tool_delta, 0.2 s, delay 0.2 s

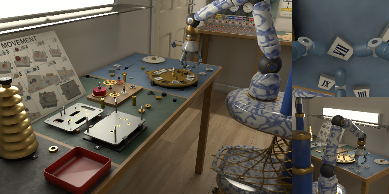R 240 464 1428, -4 100 -5, 71 6 70, 40, tips 0 -28 133, 24 14 133, -24 14 132. Base. Camera 1269, 1 41 91, 100 -2 0

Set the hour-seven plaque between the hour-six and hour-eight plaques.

R500500506500500500501t500500500i500500500m500500500 B500500500
